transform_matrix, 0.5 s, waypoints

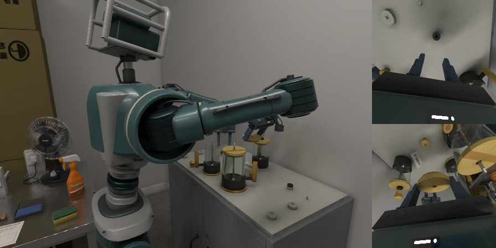R 526 -38 211, -2 53 -85, -100 -6 -1, 73. L 575 216 92, 0 1 -100, 82 -57 0, 46. Base. Camera -146 -695 487, 46 86 -23, 88 -48 -2
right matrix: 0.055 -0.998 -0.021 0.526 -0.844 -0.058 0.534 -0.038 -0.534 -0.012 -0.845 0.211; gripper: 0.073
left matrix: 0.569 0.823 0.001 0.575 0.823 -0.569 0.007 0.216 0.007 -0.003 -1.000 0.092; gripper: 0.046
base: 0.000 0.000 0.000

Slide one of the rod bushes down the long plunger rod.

right matrix: 0.410 -0.877 -0.252 0.455 -0.738 -0.481 0.474 0.061 -0.537 -0.008 -0.844 0.243; gripper: 0.063
left matrix: 0.454 0.891 0.008 0.599 0.891 -0.454 0.005 0.256 0.008 0.005 -1.000 0.067
